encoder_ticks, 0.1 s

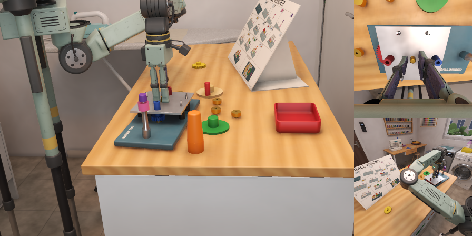R joints -3 109 73 112 66 98 -84, 453 -355 76, 0 0 -100, -48 -88 0, 26. Torso joints 594. Base. Camera 253 -1434 473, 20 90 -40, 97 -24 -6
2014,3290,2882,3320,2795,3158,1087,26,594,0,0,2048

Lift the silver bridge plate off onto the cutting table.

2012,3289,2883,3321,2797,3156,1088,0,594,0,0,2048
